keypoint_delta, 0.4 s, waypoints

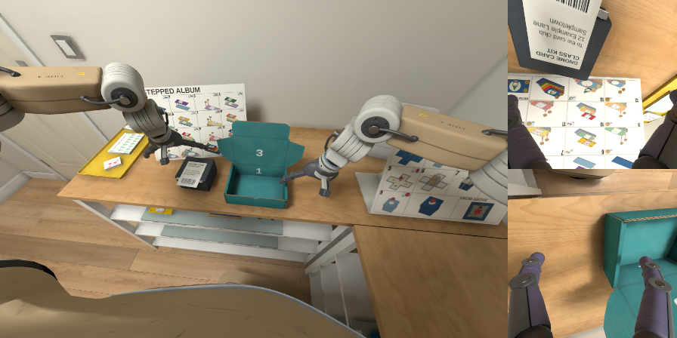R 166 483 320, -22 97 15, -95 -24 18, 126, tips 0 -75 146, 0 74 147. L -280 443 444, -9 91 39, -98 -1 -22, 126, tips 0 102 126, 0 -102 129. Base. Head 12 50. Camera 573, 0 77 64, 100 0 0

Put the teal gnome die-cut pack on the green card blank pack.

R499500500500499499500499499t500500500i500500500 L499500500499500499499500499t500501500i500501501 B487545479
